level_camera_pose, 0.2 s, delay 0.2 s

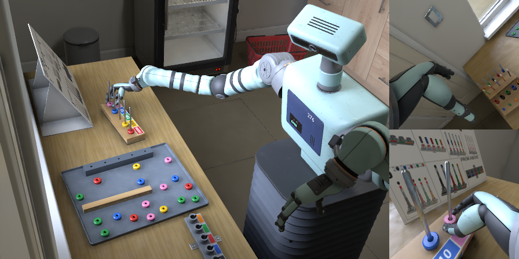R -274 1092 1537, -46 71 -54, -77 0 64, 11, tips 12 23 104, 13 55 105, 5 38 52. L 259 711 633, 0 100 0, 92 0 39, 81, tips 13 10 103, 18 -89 104, 3 -90 105. Base. Camera 1137, 4 62 79, 100 -6 0
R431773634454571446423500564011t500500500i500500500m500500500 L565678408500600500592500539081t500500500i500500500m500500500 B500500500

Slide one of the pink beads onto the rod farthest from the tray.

R432773635454571446423500564014t500497500i500503500
